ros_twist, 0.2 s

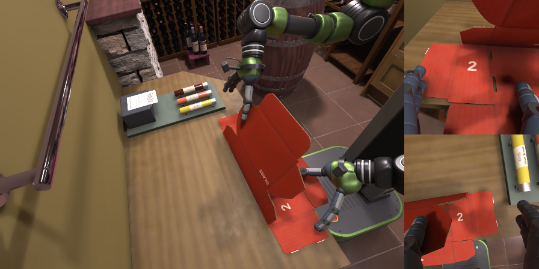R 560 -187 946, 35 1 -94, -5 -100 -4, 126, tips 0 -76 145, 12 74 147, -12 74 147. L 495 135 839, 85 5 -52, 2 -100 -6, 126, tips 0 76 145, 12 -74 147, -12 -75 147. Base. Camera 750 266 1410, -8 -61 -78, -95 28 -12

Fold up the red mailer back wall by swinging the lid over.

right_twist: {linear: {x: 0.167, y: 0.000, z: 0.080}, angular: {x: 0.13, y: -0.28, z: -0.32}}
right_gripper: {position: 0.126}
right_thumb: {thumb_x: 0.000, thumb_y: 0.000, thumb_z: 0.000}
right_index: {index_x: 0.000, index_y: 0.000, index_z: 0.000}
right_middle: {middle_x: 0.000, middle_y: 0.000, middle_z: 0.000}
left_twist: {linear: {x: 0.000, y: 0.000, z: 0.000}, angular: {x: 0.00, y: 0.00, z: 0.00}}
left_gripper: {position: 0.118}
left_thumb: {thumb_x: 0.000, thumb_y: -0.005, thumb_z: 0.002}
left_index: {index_x: 0.000, index_y: 0.000, index_z: 0.000}
left_middle: {middle_x: 0.000, middle_y: 0.000, middle_z: 0.000}
cmd_vel: {linear: {x: 0.000, y: 0.000}, angular: {z: 0.00}}
